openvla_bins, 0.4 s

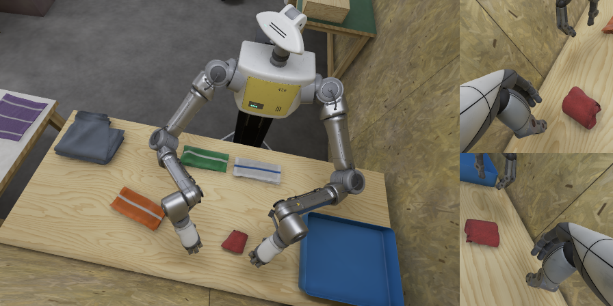R -148 350 895, -8 42 91, 42 84 -35, 35, tips 14 25 134, 25 77 135, 7 76 135, -11 76 131. L 119 402 893, -8 42 90, 71 -62 34, 35, tips 14 -25 134, 25 -76 135, 7 -76 135, -11 -77 131. Base. Camera 1150, 8 -42 -90

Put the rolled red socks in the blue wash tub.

128 128 128 128 128 128 86 128 128 128 128 128 128 128 128 128 128 128 128 127 127 130 128 132 136 106 127 132 128 128 124 128 128 124 128 128 124 128 128 128 128
